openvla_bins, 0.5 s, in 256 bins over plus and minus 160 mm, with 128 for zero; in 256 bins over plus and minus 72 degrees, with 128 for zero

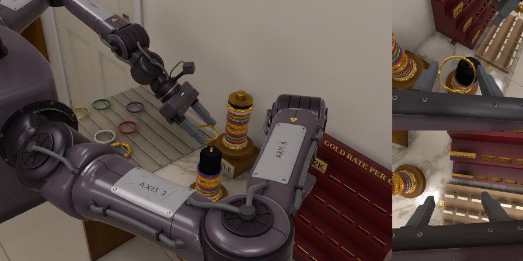R 175 149 853, -2 60 80, 78 52 -36, 78. L 24 -1 966, 68 71 19, -37 55 -75, 64. Base. Camera 797, 5 -79 -61

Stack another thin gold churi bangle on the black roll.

128 128 128 128 128 128 181 138 148 111 129 128 128 142 128 128 128
